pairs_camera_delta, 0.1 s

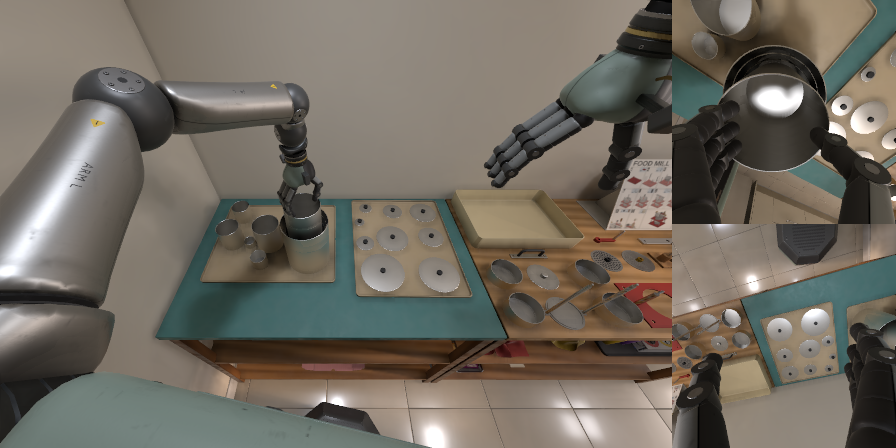R 311 -72 344, 0 67 74, -98 -13 13, 126, tips 0 -75 145, 23 74 147, 0 74 147, -23 74 147. L -98 -70 749, 4 67 74, 84 -43 34, 73, tips 0 37 145, 23 -53 147, 0 -54 146, -23 -53 147. Base. Camera 804, 0 -67 -74

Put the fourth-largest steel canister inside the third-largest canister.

R: position x=+0 y=+0 z=+0 thumb thumb_x=+0 thumb_y=+0 thumb_z=+0 index index_x=+0 index_y=+0 index_z=+0 | L: position x=-1 y=+31 z=+33 grip=+51 thumb thumb_x=+0 thumb_y=+54 thumb_z=-12 index index_x=+0 index_y=-42 index_z=-16 middle middle_x=+0 middle_y=+0 middle_z=+0 ring ring_x=+0 ring_y=-41 ring_z=-14 | base forward=+0 left=+0 turn_left=+0.0
